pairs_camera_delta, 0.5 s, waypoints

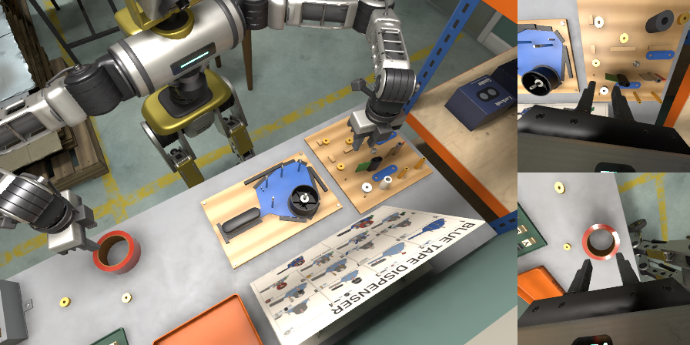R -371 140 679, 3 46 89, -36 -82 44, 44. L 266 -73 774, 2 46 89, 97 -23 10, 30. Base. Camera 1659, -3 -46 -89

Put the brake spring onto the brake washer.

R: position x=+0 y=+0 z=+0 | L: position x=+75 y=-30 z=+62 rotation rx=+0.3 ry=+2.1 rz=+2.7 | base forward=+0 left=+0 turn_left=+0.0
